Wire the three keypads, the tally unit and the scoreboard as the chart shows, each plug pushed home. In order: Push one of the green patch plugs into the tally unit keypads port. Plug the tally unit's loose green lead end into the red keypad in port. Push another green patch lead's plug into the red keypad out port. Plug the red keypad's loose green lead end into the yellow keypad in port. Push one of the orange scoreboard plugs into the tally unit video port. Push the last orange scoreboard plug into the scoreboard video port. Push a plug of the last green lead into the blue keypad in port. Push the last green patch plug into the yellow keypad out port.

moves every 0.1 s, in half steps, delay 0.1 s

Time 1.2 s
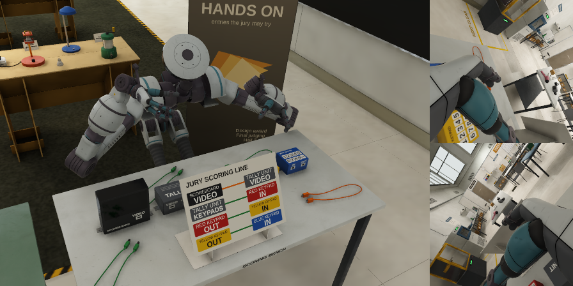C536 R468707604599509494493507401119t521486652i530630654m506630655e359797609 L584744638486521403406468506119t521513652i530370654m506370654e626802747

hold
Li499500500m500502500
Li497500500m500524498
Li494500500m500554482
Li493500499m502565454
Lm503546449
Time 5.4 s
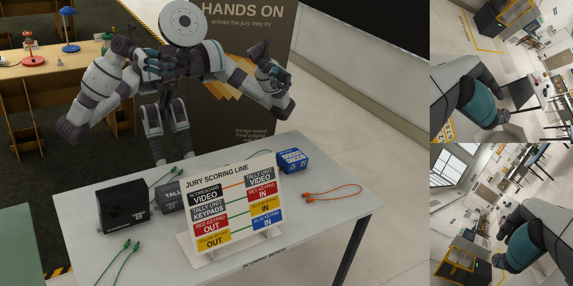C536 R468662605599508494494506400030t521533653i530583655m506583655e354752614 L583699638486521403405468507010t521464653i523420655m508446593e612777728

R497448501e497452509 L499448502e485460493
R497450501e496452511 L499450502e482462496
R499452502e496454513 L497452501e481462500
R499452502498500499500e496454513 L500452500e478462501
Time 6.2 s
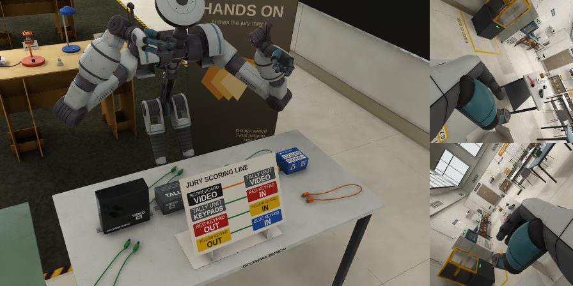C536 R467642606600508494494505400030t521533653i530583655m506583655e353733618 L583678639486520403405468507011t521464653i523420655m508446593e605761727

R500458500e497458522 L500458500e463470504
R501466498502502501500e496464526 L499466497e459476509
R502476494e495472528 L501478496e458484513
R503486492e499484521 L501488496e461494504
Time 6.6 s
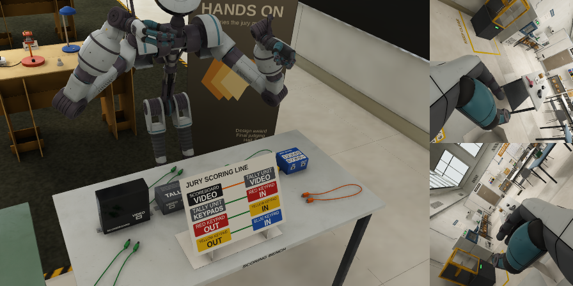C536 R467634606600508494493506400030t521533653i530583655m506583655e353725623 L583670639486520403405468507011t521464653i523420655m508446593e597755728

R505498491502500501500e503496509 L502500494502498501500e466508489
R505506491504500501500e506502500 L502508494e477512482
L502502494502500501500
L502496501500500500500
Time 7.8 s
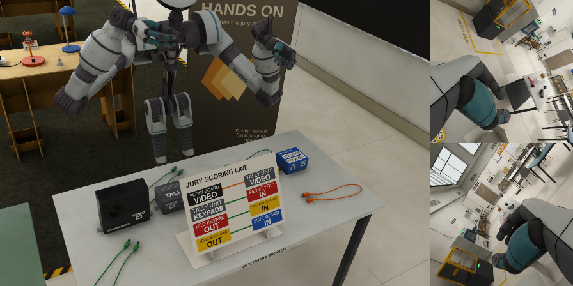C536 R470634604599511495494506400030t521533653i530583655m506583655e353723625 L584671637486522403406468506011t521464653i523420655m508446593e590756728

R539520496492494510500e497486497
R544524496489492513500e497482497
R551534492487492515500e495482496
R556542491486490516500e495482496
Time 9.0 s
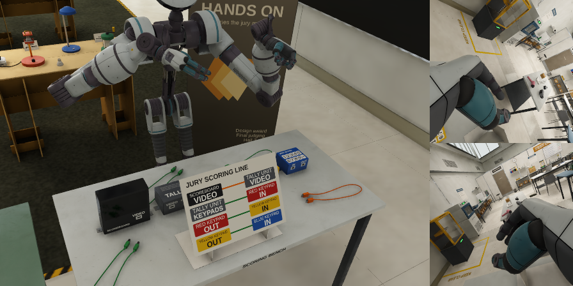C536 R501669598588548507519479404030t521533653i530583655m506583655e350712624 L584671638486522403406468506011t521464653i523420655m508446593e590756728

R530612480479486525500e484474505
R523618480482484523500e484476505
R515620480482484523500e483478507
R505622478484486524500e483478507
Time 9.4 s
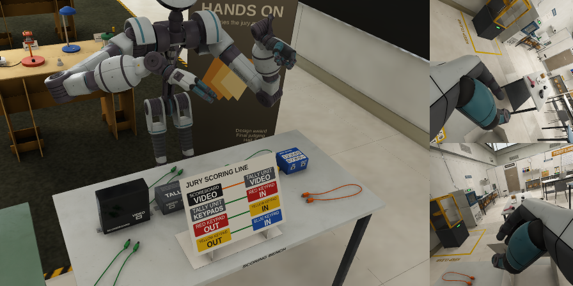C536 R507692595578562508533471410030t521533653i530583655m506583655e347707625 L584671638486522403406468506011t521464653i523420655m508446593e590756727

R496620482484486522500e482480509
R487622483485486520500e480482510
R480614483485488518500e480482510
R477608486487488519500e482484509
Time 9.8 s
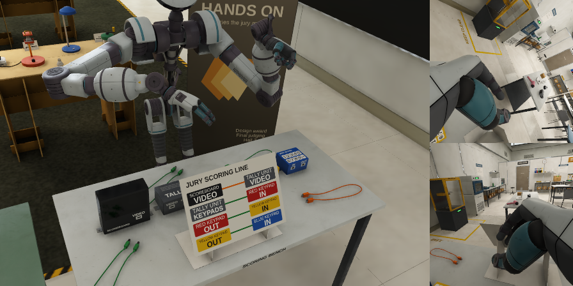C536 R506714591568573508545467417030t521533653i530583655m506583655e343703627 L584671638486522403406468506011t521464653i523420655m508446593e590756728

R472604489488488517500e484486509
R470596490489488515500e484488509
R467588491491490514500e484488509
R468580494491492514500e487490506
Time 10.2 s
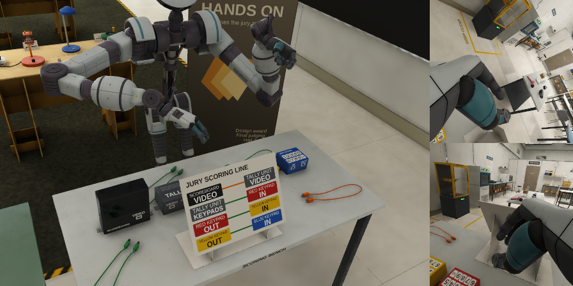C536 R500738589557582506556466425030t521533653i530583655m506583655e340700629 L584670638486521403406468506011t521464653i523420655m508446593e590756728

R470568494492492512500e489490507
R473560497494492511500e492494506 L500500500
R477546499496494507500e492494506
R481538500498496506500e494494504
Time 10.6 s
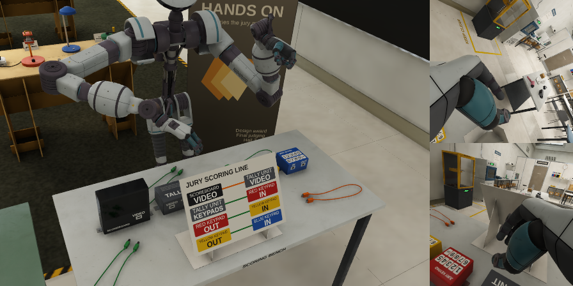C536 R494750588551586505562467429030t521533653i530583655m506583655e338699630 L584670638486521403406468506011t521464653i523420655m508446593e590756728

R485528499499498504500e495498503
R492510497
hold
R500498500
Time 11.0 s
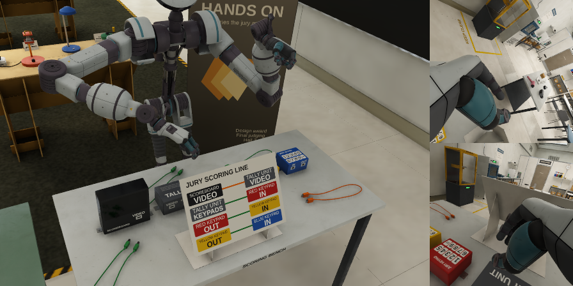C536 R491757588549587505565468431030t521533653i530583655m506583655e337698631 L584670638486522403406468506011t521464653i523420655m508446593e590756727

hold
hold
hold
L499500497
L494502492502502501500
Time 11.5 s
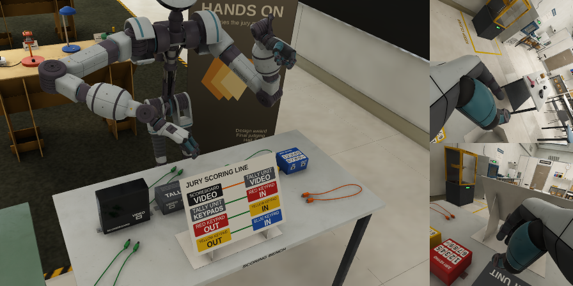C536 R491756588549587505564468431030t521533653i530583655m506583655e337698631 L584670638486521403406468506011t521464653i523420655m508446593e590756727

L486504478504506501500e502490494
L476506465508512501500e505484491
L466510451511516499500e507476485
L455516439515520501500e508472477
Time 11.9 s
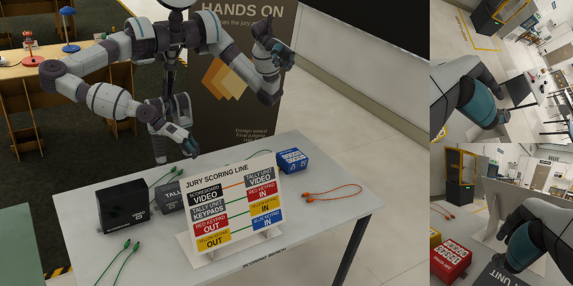C536 R491756588549587505564468431030t521533653i530583655m506583655e337698631 L580671633481525405406467510011t521464653i523420655m508446593e591754726

L446522429516524501500e511466474
L435526422520526503500e511458472
L430532418524528504500e512450470
L424536418526530504500e511442466
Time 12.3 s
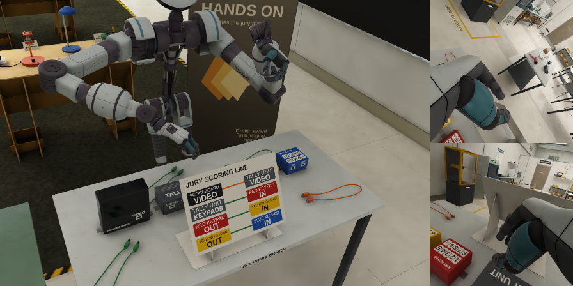C536 R491757588548587505565468431030t521533653i530583655m506583655e337698631 L570676621468535412408465519011t521464653i523420655m508446593e592748721

L422546419530532506500e513440466
L420556423532530504500e511436466
L423558426534528505500e511426466
L429562434538526506500e511422468
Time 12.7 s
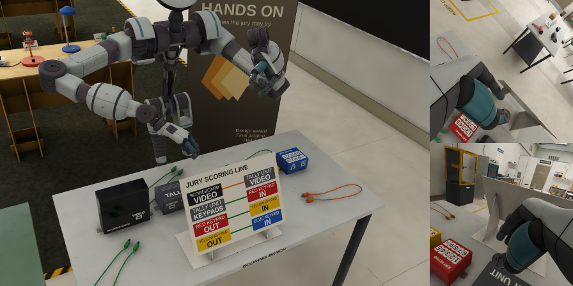C536 R491756587549587505564468431030t521533653i530583655m506583655e337698631 L552687604449551431415456530011t521464653i523420655m508446593e594736714

L441566442539522509500e510420470
L453566451539518509500e509418473
L465566459539514509500e509416478
L480564466539510511500e508414482
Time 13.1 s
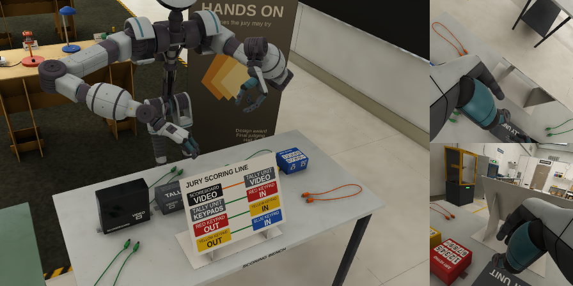C536 R491756587549587505564468431030t521533653i530583655m506583655e337698631 L540701593438564455422444528011t521464653i523420655m508446593e596721708

L495558471539504511500e508414484
L512550477537498510500e504414487
L525542481532494511500e503416491
L535532484528490511500e501420496
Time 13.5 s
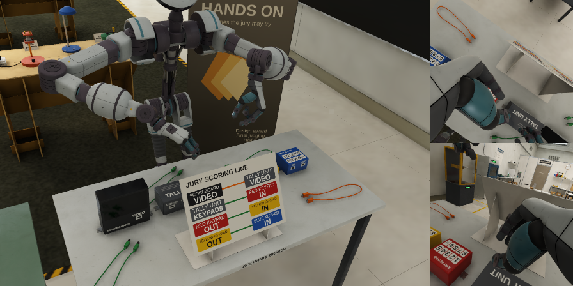C536 R491757587548587505564468431030t521533653i530583655m506583655e337698631 L539713588432568473427433513011t521464653i523420655m508446593e597704704

L544524487526486511500e501422496
L552514490522484509500e499428497
L556508489520482509500e498434499
L558496492516482508500e497436501
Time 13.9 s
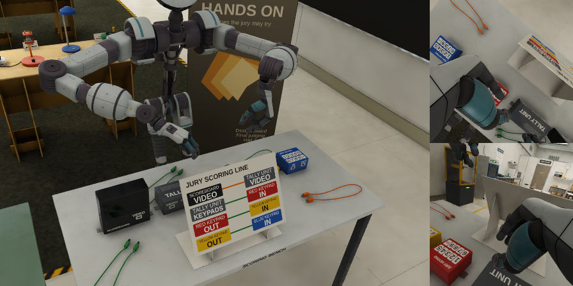C536 R491757588548587505565468431030t521533653i530583655m506583655e337698631 L547718586429567478432427496011t521464653i523420655m508446593e597689703

L555494493513482506500e497444503
L552492494509484505500e498454506
L548486495507486504500e498458506
L541490497505488504500e499466504
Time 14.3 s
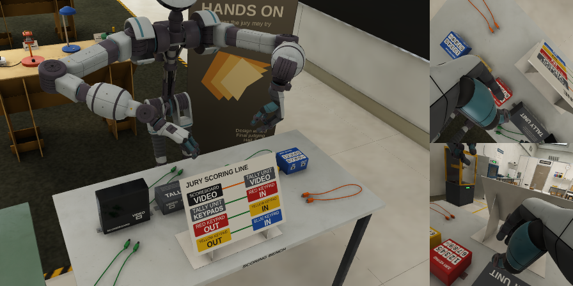C536 R491756587549587505564468431030t521533653i530583655m506583655e337698631 L558716584428565476437424481011t521464653i523420655m508446593e597678704

L530492497503490503500e499476504
L522488499501492503500e498480506
L513494500
hold
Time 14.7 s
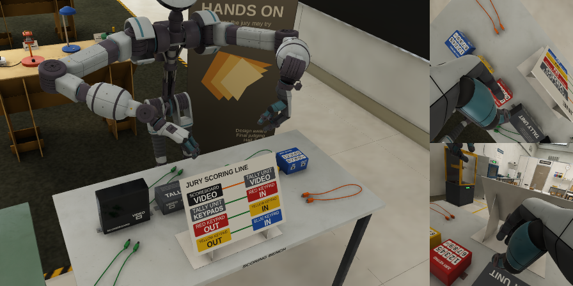C536 R491756587549587505564468431030t521533653i530583655m506583655e337698631 L565714584428564472442423474011t521464653i523420655m508446593e596672705

hold
hold
hold
hold
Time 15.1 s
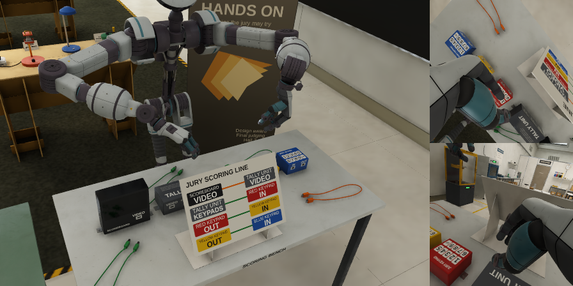C536 R491756587549587505564468431030t521533653i530583655m506583655e337698631 L565714584429564472441423474011t521464653i523420655m508446593e596672705

B501498500
B502494500
B504488500
R497502497500498500500 B506481500
B507476500
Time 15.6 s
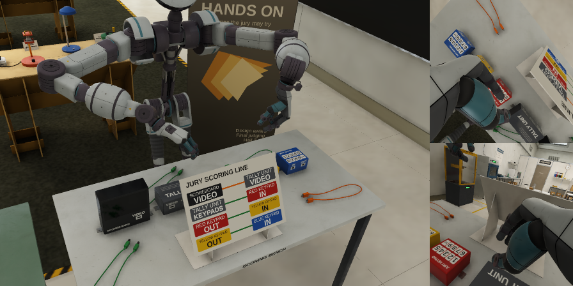C536 R489756586548587504565468431030t521533653i530583655m506583655e335698629 L564714582428564472442423474011t521464653i523420655m508446593e595672703

R496502494500500500500 L494500494 B509471500
B510467500
B511464500
B512462500
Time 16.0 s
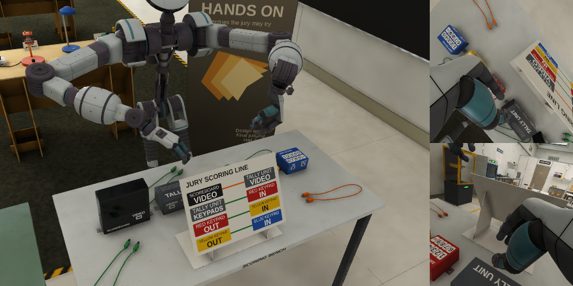C536 R480756576548587504565468431030t521533653i530583655m506583655e327698621 L554714572428564472441423474011t521464653i523420655m508446593e587672695

B512461500
B512461500
B512462500
B512465500
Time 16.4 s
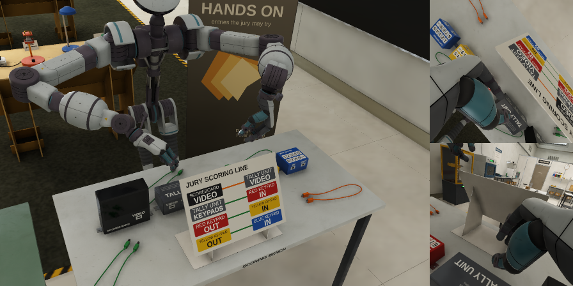C536 R468757565548587505565468431030t521533653i530583655m506583655e316698609 L542714561429564472441423474011t521464653i523420655m508446593e575672683

B510468500
B509471500
B507475500
B506481500
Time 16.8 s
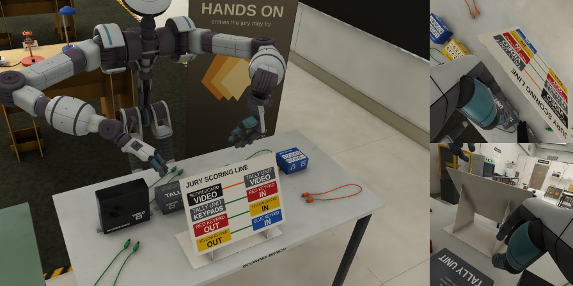C536 R459757555548587505565468431030t521533653i530583655m506583655e306698599 L533714551429564472441423474011t521464653i523420655m508446593e565672673

B504487500
B502493500
hold
hold
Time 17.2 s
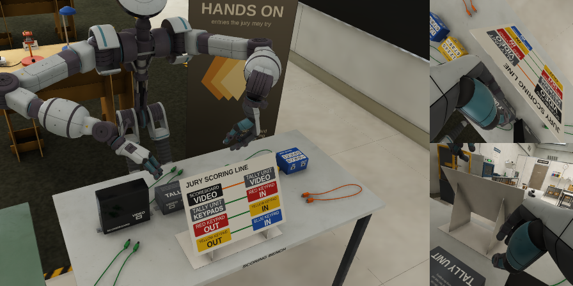C536 R455757551548587505565468431030t521533653i530583655m506583655e302698595 L529714547429564472441423474011t521464653i523420655m508446593e561672669

hold
hold
hold
hold
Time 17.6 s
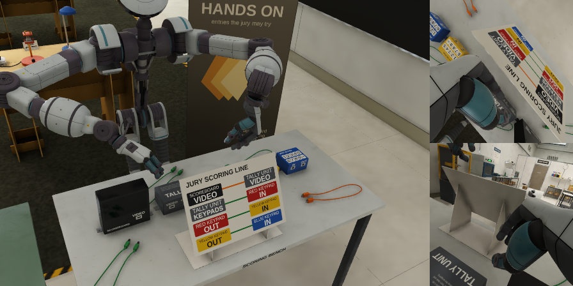C536 R456756552548588504565468431030t521533653i530583655m506583655e302698595 L530714548428564472442423474011t521464653i523420655m508446593e561672669

hold
hold
L499502504
R497502503497502497500 L485516514496506494500
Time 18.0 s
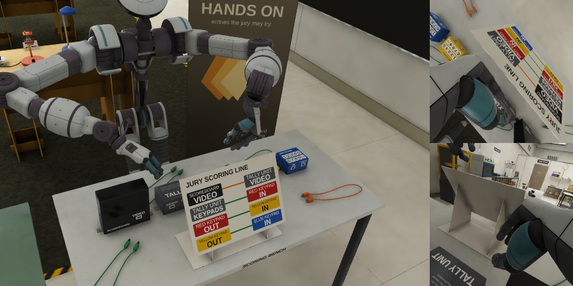C536 R456756552548587505565468431030t521533653i530583655m506583655e302698595 L530714548429564472441423474011t521464653i523420655m508446593e561672669

R491504508494506492500 L466532527491512489500
R487506513491508489500 L448546542484518484500
R485506518488510485500 L437552551481522481500
R482510523487510483500e468540532 L432558558480526478500e532512551
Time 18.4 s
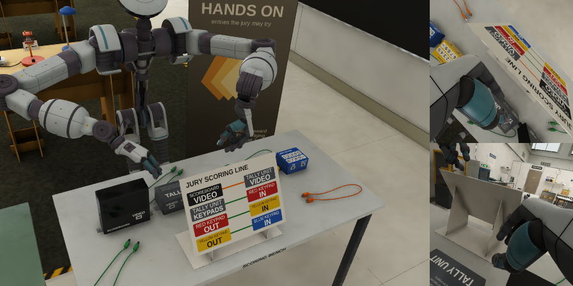C536 R454757553553585499560461430030t521533653i530583655m506583655e299701598 L522721554431568473433427485011t521464653i523420655m508446593e565674674

R477518530487512483500e465538535 L430564559480526478500e527510545
R473520535485512482500e465534537 L430562557482526479500
R472528541487512483500 L433562556482524479500
R470528545487510481500 L434560554481524481500
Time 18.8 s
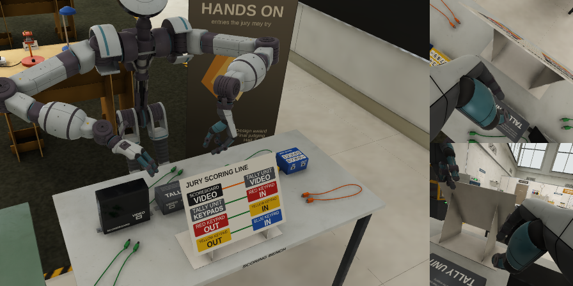C536 R451759558561578488550450430030t521533653i530583655m506583655e293709604 L510732564437573475423436505011t521464653i523420655m508446593e571676683

R467532548487510481500 L435558554481524481500
R465536554485512482500 L433562556482526479500e508516513
R463540559485512482500 L430562557482526479500e506516508
R463542561487510483500 L427566560480526478500e503522503
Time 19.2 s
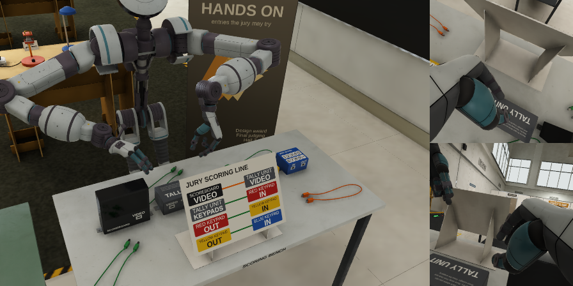C536 R444765568570567474536436432030t521533653i530583655m506583655e286716612 L496746577445579475417452530011t521464653i523420655m508446593e574680687

R463544561489510484500 L427568560480526478500e501530496
R463542559490510486500 L427566560480526478500e497534489
R466540558489508488500 L427566560480526478500e493538483
R468538552491508489500 L427566560480526478500e489544477
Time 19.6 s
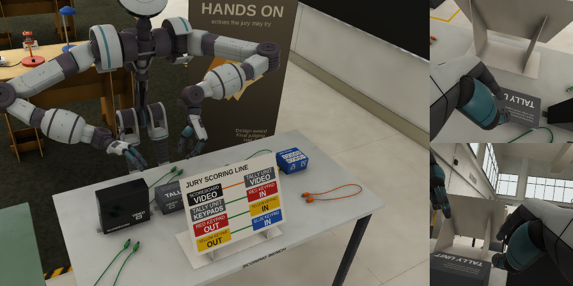C536 R437772580575556464524427436030t521533653i530583655m506583655e283721618 L482760589452583472419470550011t521464653i523420655m508446593e574685687

R472536547493506489500 L428566558480526478500e484548472
R473534544494506492500 L433564556482524479500e482552466
R477528539494504494500 L439556549483522482500e479550468
R480526535496504494500 L446548543484518484500e480548470
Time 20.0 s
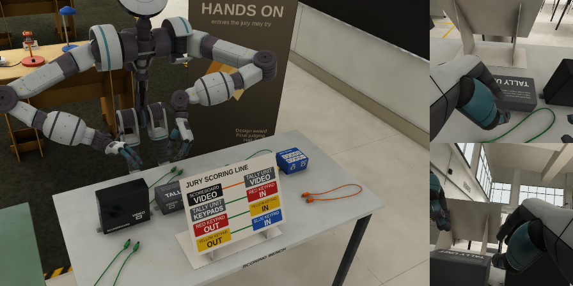C536 R431778589577549458516422439030t521533653i530583655m506583655e282725622 L468773601460586468426490567011t521464653i523420655m508446593e571694681

R484522530496504494500 L454542537487516487500e480544472
R485520527496504494500 L461538534489514490500e483538475
R487516521 L470532526491512491500e485532480
R491510514499502497500 L480518516494508494500
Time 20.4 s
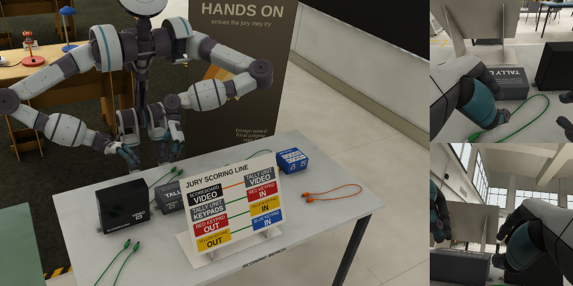C536 R428782595577544454511420441030t521533653i530583655m506583655e282728624 L460781608464586465433503575011t521464653i523420655m508446593e567703675

R496504507 L491508508
hold
hold
hold
B499500502
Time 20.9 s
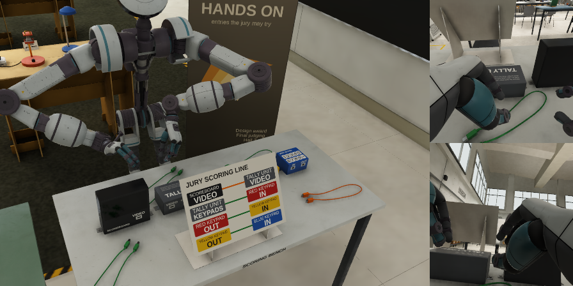C536 R427783597577543454510420441030t521533653i530583655m506583655e281729624 L458783610465586464435505576011t521464653i523420655m508446593e565706674

B493502512
R500500500 B484505530
B474507548
B468508558
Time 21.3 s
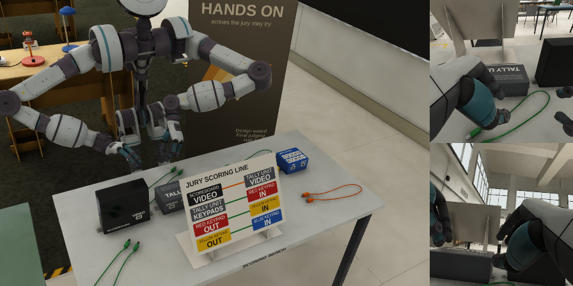C536 R430784598579544457512420441030t521533653i530583655m506583655e284729622 L461783613466587463433505574011t521464653i523420655m508446593e566706681

B467508557
B473507546
B484504528
hold
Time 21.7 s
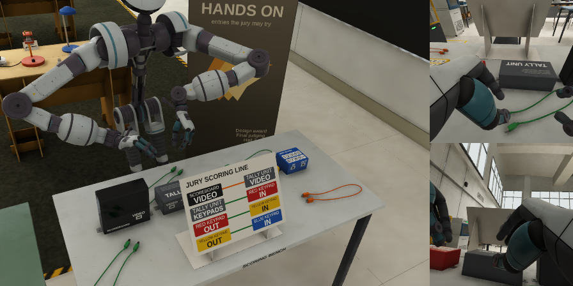C536 R445782616584543469521419445030t521533653i530583655m506583655e297729615 L473782635472586458422505563011t521464653i523420655m508446593e567706717

hold
hold
hold
hold
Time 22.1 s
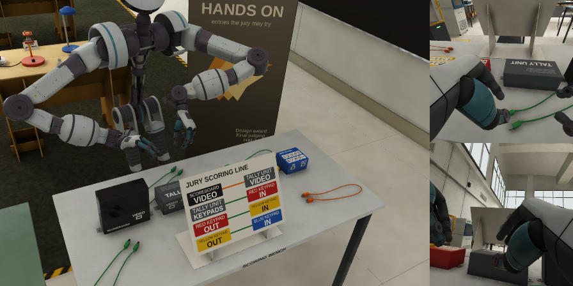C536 R446783616585544470522420444030t521533653i530583655m506583655e298729614 L474783636473586458421505561011t521464653i523420655m508446593e566706720

hold
hold
hold
hold
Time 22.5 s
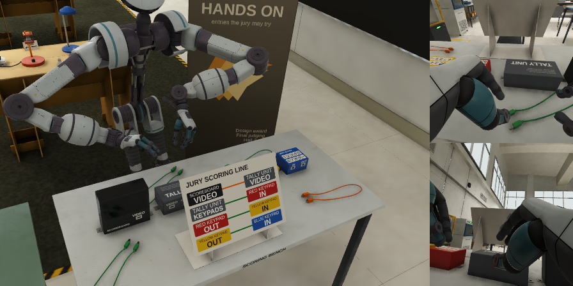C536 R446783617585543470522420445030t521533653i530583655m506583655e298729614 L474782636473586458421505562011t521464653i523420655m508446593e566706720

hold
R503516503 L501524504
R505532504 L503548505e495532503
R508542503501498498500 L503572505e493546502
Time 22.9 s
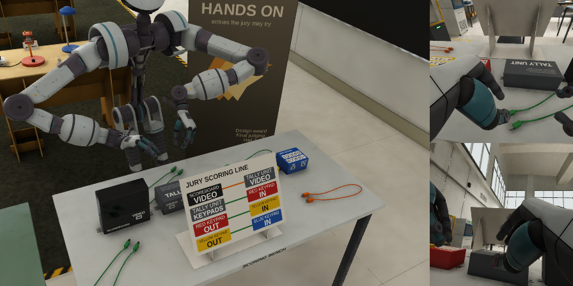C536 R447784617585543470522420445030t521533653i530583655m506583655e299730614 L474784636473586458421505562011t521464653i523420655m508446593e566707720

R506532500 L504570501e493562515
R504520499 L504568501500498500500e493578527
L501560503
L501548503
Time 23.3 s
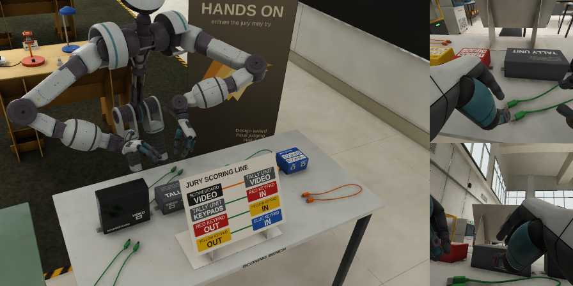C536 R448791617586543471521420444030t521533653i530583655m506583655e301735615 L475798636473587458421505561011t521464653i523420655m508446593e565719723

L499540502
R498502499 L500524500
hold
hold
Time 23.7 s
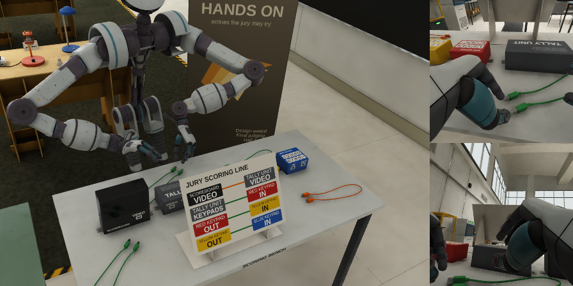C536 R448790617586543471521420445030t521533653i530583655m506583655e301735615 L475806637473587458421505561011t521464653i523420655m508446593e564726725

L500500500
hold
L495504496500496500500
L487510487500490500500e482520471
R500500500 L479518480500482500500e470536456
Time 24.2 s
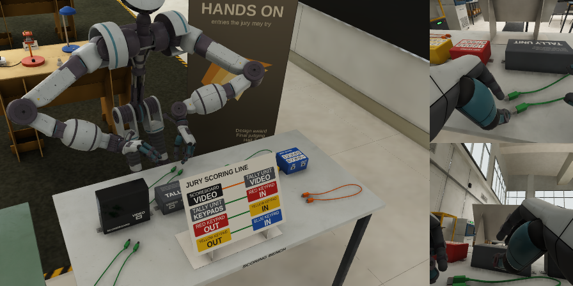C536 R448791617586543471521420445030t521533653i530583655m506583655e301735615 L475806637473586457420505560011t521464653i523420655m508446593e563726725

L475520475500480500500e462544449
L476522477500482500500e461544458
L481524481500486500500e469534466
L486520485t500497500i500504500
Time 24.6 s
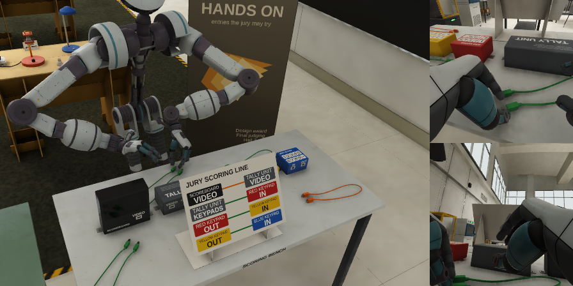C536 R448791617586543471521420445030t521533653i530583655m506583655e301735615 L470811632479586454413505549011t521464653i523420655m508446593e557734716

L491516489t500495500i500506500
L496512492i501506500
Lt500496500i501506500
Lt499497500i501506500
